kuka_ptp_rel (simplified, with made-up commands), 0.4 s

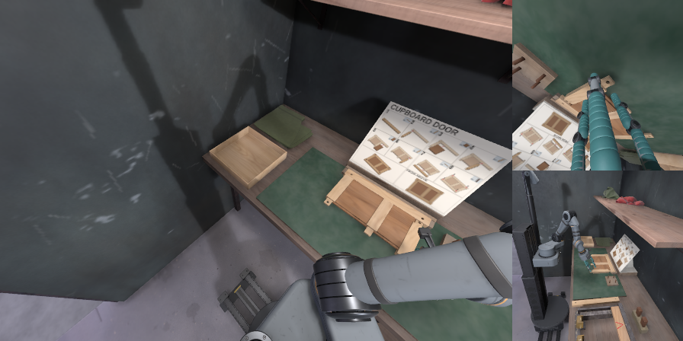R joints -55 98 28 138 101 22 -66, 468 -48 897, 45 0 -89, -89 -4 -45, 59. Torso joints 764. Base. Camera -8 222 1589, 43 43 -80, 71 -71 0

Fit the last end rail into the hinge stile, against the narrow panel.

PTP_REL {A1 7.77, A2 -12.06, A3 -1.74, A4 -0.56, A5 -18.45, A6 -7.62, A7 25.60}
GRIP(58.6)
SET_torso({t1 3.3})
